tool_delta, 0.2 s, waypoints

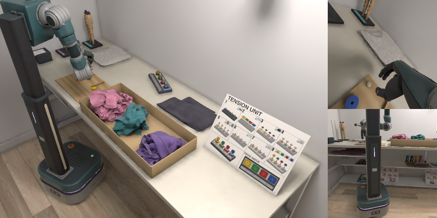R -565 963 1828, 0 100 -1, 49 1 87, 28, tips 15 25 125, 23 68 125, 6 68 125, -10 40 66, -22 39 60. Base. Camera 1827, 0 60 80, 100 0 0

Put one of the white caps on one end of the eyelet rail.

R517497517500500497501t500500500i500499500m500500500r500500500l500501500 B500500500
